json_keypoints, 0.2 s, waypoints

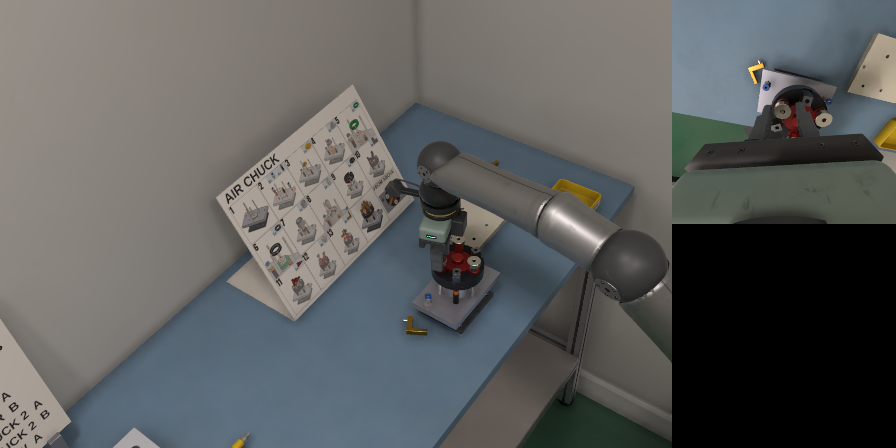R 634 182 153, 0 0 -100, 62 -79 0, 33. Base. Camera -197 790 1256, 65 -31 -70, -51 -85 -9
{"arm": {"points": [634.7, 181.8, 272.6, 617.8, 203.0, 152.7, 650.9, 160.9, 152.5]}, "base": [0.0, 0.0, 0.000]}

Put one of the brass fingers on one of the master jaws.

{"arm": {"points": [634.3, 182.3, 278.1, 617.4, 203.4, 158.2, 650.5, 161.4, 158.0]}, "base": [-0.1, 0.2, 0.000]}
